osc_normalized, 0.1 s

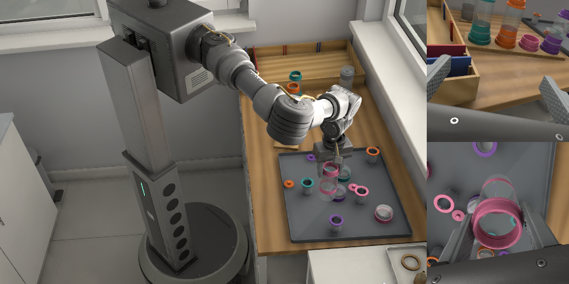R 192 -616 215, 0 0 -100, -84 54 0, 55. L 447 123 113, 38 -91 -17, -92 -39 0, 110. Base. Camera -691 -1180 1305, 45 59 -68, 74 -67 -9

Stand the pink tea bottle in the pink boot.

[0.136, 0.046, 0.023, 0.000, 0.000, 0.000, 0.19, 0.000, 0.000, 0.000, 0.000, 0.000, 0.000, -1.00, 0.000, 0.000, 0.000]
